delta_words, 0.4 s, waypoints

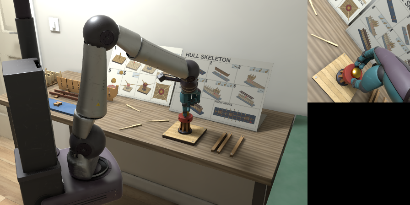R 126 533 1139, 0 100 -1, 19 1 98, 32, tips 15 23 124, 23 70 126, 7 71 125, -10 40 66, -21 39 59. Base. Camera 1439, 0 40 92, 100 1 0

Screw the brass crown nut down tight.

R right 0 ccw 55t500500500i500500500m500500500l500500500 B500500500
